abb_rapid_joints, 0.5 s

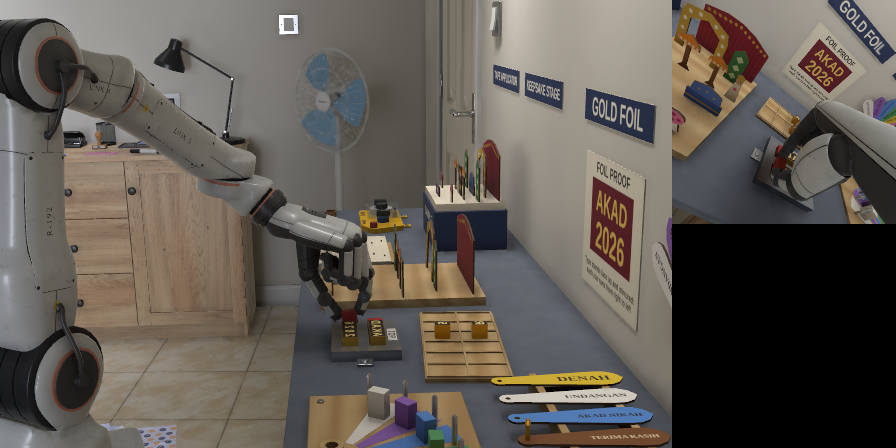R joints -42 -1 123 -76 63 82, 528 211 851, 16 -12 -98, 91 -37 20, 6, tips 21 48 176, 22 87 178, 9 64 89, -14 61 79, -31 60 72. Torso joints 320. Base. Camera 86 -990 1298, 33 92 -23, 94 -34 -3
MoveAbsJ [-42.3,-1.2,123.0,-76.0,62.5,82.2], vmax, fine, tool0;
g_MoveTo 6.2;
Set_thumb [21.0,48.2,175.9];
Set_index [21.9,87.1,177.5];
Set_middle [8.9,64.3,89.0];
Set_ring [-14.3,60.8,79.1];
Set_little [-31.3,59.6,71.7];
Set_torso [320.1];
Set_base [0.0,0.0,0.0];

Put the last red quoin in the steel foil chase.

MoveAbsJ [-42.3,-0.6,123.7,-76.6,62.4,84.0], vmax, fine, tool0;
g_MoveTo 0.0;
Set_thumb [22.3,72.5,167.8];
Set_index [26.0,62.6,168.7];
Set_middle [8.7,64.4,89.0];
Set_ring [-14.8,60.6,79.5];
Set_little [-30.7,59.6,71.8];
